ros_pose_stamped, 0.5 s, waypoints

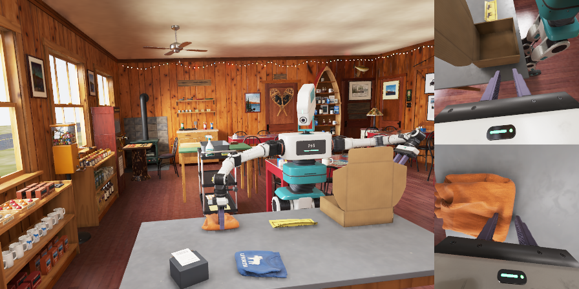R 438 -649 29, -4 0 -100, 100 0 -4, 48. L 350 428 248, 1 -62 -79, -100 -1 0, 35. Base. Camera 1912 -830 672, -98 12 -13, 12 99 -4
right_pose: {position: {x: 0.4376, y: -0.6492, z: 0.0293}, orientation: {x: -0.707, y: -0.707, z: 0.013, w: 0.012}}
right_gripper: {position: 0.0482}
left_pose: {position: {x: 0.3497, y: 0.4284, z: 0.2482}, orientation: {x: 0.671, y: -0.666, z: 0.232, w: 0.229}}
left_gripper: {position: 0.0348}
base: {forward: 0.0000, left: 0.0000, turn_left: 0.000}

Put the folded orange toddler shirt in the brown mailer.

right_pose: {position: {x: 0.4374, y: -0.6490, z: 0.0271}, orientation: {x: -0.707, y: -0.707, z: 0.013, w: 0.011}}
right_gripper: {position: 0.0082}
